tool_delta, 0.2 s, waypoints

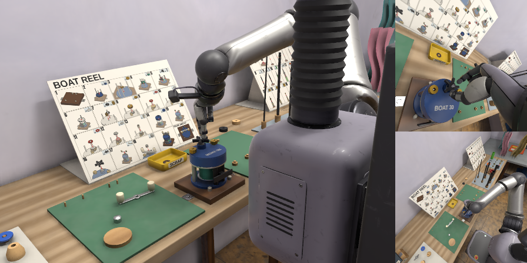R -3 294 778, 0 100 0, -15 0 99, 11, tips 13 23 104, 13 57 106, 5 37 53, -9 36 47. Base. Camera 429, -2 35 94, 100 5 0

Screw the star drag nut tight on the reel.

R500501497500500454502t500498500m500500505r500498506 B500500500
